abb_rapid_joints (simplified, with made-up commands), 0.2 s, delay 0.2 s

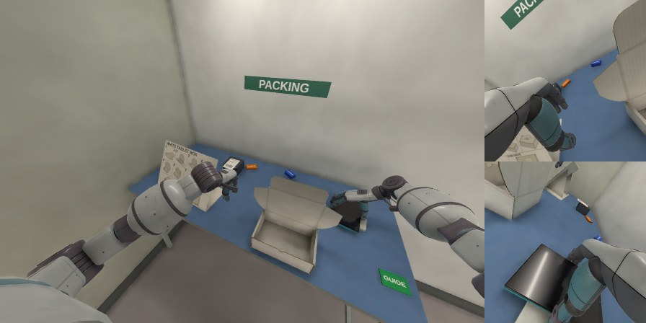R joints 71 36 -68 42 110 -65 -82, 819 -357 833, 0 0 -100, 31 95 0, 119, tips 22 -14 151, 30 133 152, 6 132 153. L joints 32 45 -29 122 23 -78 42, 639 235 987, 14 0 -99, -99 1 -14, 60, tips 21 -18 153, 30 -98 155, 6 -98 154. Torso joints 554. Base. Head 17 36. Camera 132 25 1550, 78 23 -58, 29 -96 0
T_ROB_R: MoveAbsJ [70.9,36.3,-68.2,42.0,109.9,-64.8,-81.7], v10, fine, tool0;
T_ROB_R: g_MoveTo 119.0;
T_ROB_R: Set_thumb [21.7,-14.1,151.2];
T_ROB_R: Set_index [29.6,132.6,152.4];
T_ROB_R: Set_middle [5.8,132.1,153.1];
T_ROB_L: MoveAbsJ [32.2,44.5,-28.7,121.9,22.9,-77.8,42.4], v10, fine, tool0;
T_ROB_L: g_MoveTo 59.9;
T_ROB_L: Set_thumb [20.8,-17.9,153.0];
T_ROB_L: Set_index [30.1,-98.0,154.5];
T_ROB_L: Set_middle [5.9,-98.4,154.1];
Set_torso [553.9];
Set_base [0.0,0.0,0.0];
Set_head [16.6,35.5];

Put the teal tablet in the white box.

T_ROB_R: MoveAbsJ [69.5,41.2,-70.7,52.0,107.9,-54.6,-66.2], v200, fine, tool0;
T_ROB_R: g_MoveTo 110.9;
T_ROB_R: Set_thumb [20.7,16.8,155.2];
T_ROB_R: Set_index [28.6,106.0,157.4];
T_ROB_R: Set_middle [5.8,121.6,154.1];
T_ROB_L: MoveAbsJ [32.1,44.5,-28.7,121.9,22.9,-77.7,42.4], v10, fine, tool0;
T_ROB_L: g_MoveTo 60.1;
T_ROB_L: Set_thumb [21.6,-17.5,153.0];
T_ROB_L: Set_index [30.1,-97.7,154.7];
T_ROB_L: Set_middle [5.9,-98.7,154.2];
Set_base [0.0,0.1,0.0];
